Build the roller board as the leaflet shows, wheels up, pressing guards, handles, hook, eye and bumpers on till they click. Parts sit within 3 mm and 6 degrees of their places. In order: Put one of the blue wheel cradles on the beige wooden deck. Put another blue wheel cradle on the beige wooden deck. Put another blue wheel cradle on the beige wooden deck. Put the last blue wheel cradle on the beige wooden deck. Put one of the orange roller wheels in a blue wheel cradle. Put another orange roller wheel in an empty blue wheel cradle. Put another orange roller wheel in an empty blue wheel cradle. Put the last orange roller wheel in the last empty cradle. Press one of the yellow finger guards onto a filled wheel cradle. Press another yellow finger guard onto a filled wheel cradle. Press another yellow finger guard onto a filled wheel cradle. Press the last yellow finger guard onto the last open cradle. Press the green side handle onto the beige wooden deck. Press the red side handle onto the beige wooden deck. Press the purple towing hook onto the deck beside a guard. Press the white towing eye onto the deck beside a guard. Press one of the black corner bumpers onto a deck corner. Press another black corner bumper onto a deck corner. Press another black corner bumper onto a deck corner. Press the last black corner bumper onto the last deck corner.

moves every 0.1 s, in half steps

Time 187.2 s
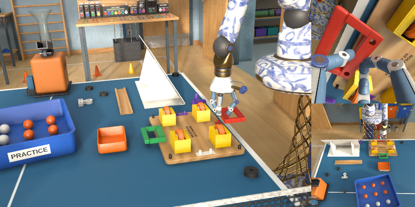C522 R555617522500600500402500483011t500476646i503507641m494506647e589483541

R494512502500498500500t501539474i475480472
R491522504500496500500t501539473m530469465
R492528503501494502500t501539474i478480473
R497530502501494502500t501539473m532470464
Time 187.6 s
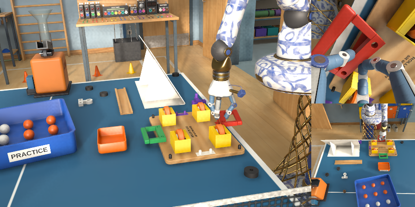C522 R554621522500600500402500481012t500476646i499507640m490505648e586486540

R500528500t501538474m533470464
R500526500t501538474
R500522500t501538474
R500528500t500536478i479480474m542477454
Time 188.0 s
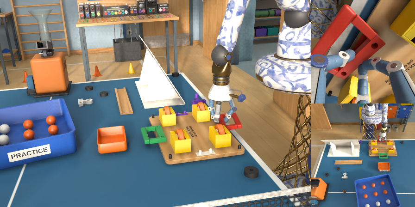C522 R554625522499600500402499478013t500476645i498507639m490505648e585489539

hold
hold
hold
R500512500
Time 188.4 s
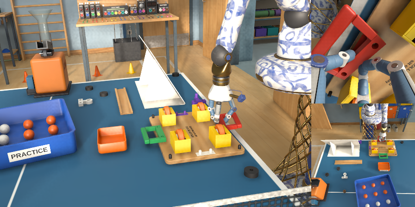C522 R554625523499600501402500479012t500477645i499508639m491506647e584489539

R501498502
R501486502
R501476502
R500478500
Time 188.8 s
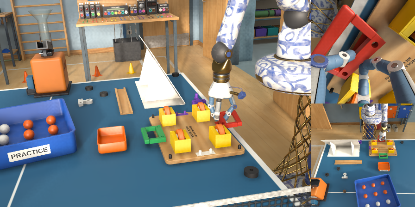C522 R554623523499600501402499479012t500477645i500508640m491506647e586487540

hold
hold
hold
R503502498496490505500
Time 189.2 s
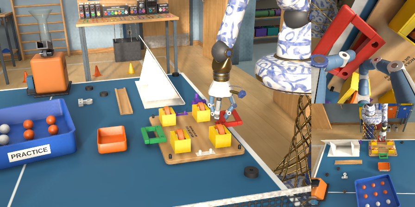C522 R554622523499600500402499478012t500477645i500508640m491506647e587486540

R507506495495482511500
R506508498495478513500
R504510499493478512500
R503518501496486508500
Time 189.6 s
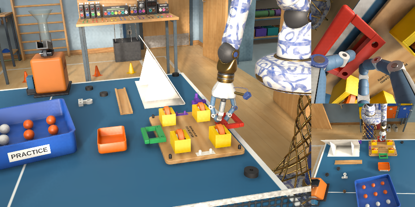C522 R555623522491599496407490465012t500477645i500508640m491506647e587485541

R501524502
R500522500
R500516500
R500508500
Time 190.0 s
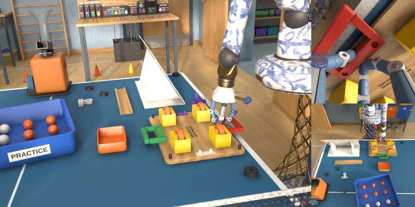C522 R555628522490599495408489463012t500477645i500508640m491506647e584489540

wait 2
R500506500m540475455
R500510500
R500514500
R500520500
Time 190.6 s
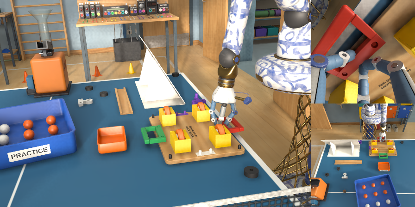C522 R555628522489599495408488463012t500477645i499508639m491506647e584489539

R500524500
R498526501
R498530501
R498536501
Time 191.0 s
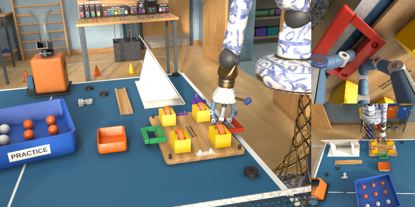C522 R555629522489599495408488463012t500477645i499508638m491506647e584490539

R497500499
R497500499i479479477m541476456
hold
hold
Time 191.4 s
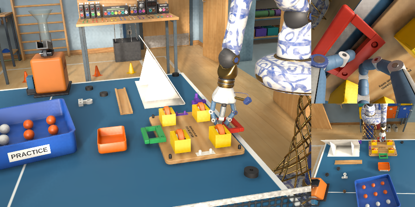C522 R555628522490599495408489463012t500477645i500508639m491506647e584489539

hold
hold
R498502501
R498500501
Ri478479475
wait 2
Rt500520491i487489489m524485482
Rt500501500i499500500m501500500
Rt500499500i501500500m499500500
Rt500499500i502501500m499500500
Rt500499499m499500499
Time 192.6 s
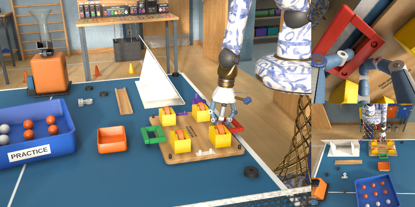C522 R555628522490599495408489463016t500474646i501509640m490507648e584489540

Rt500498499i502501500m498501499
Rt500491500i515505504m489506499
Rt500484501i522507506m478511498
Rt500489501i521506505m483509499
